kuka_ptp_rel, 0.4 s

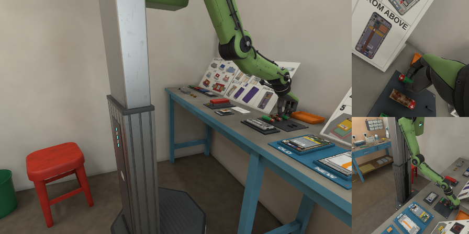R joints 21 7 49 -35 10, 583 -240 22, 0 0 -100, 98 -19 0, 14, tips 15 33 124, 24 61 125, 7 61 125, -10 40 63. Torso joints 917. Base. Camera -298 -671 319, 48 80 -35, 86 -52 0

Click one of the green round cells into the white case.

PTP_REL {A1 -0.30, A2 0.06, A3 0.89, A4 -0.59, A5 0.05}
GRIP(0.0)
SET_ring({ring_x 0.0, ring_y 0.0, ring_z -2.9})
